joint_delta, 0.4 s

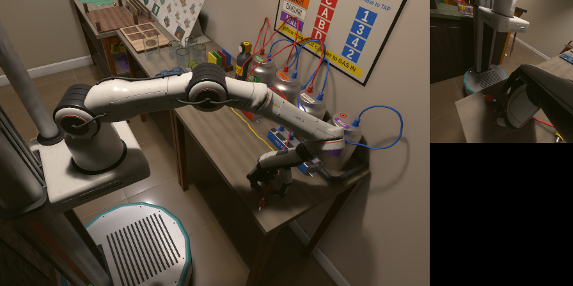R joints 30 70 51 -137 -124 74, 519 -311 30, -27 -20 -94, -60 80 0, 13, tips 24 42 154, 24 91 157, 9 62 105, -14 57 94, -30 56 84. Torso joints 595. Base. Camera 69 -696 866, 36 59 -72, 87 -50 2

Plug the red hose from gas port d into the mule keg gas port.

R508499521469530466499t500501500i500500500m500501500r500500500l500500500
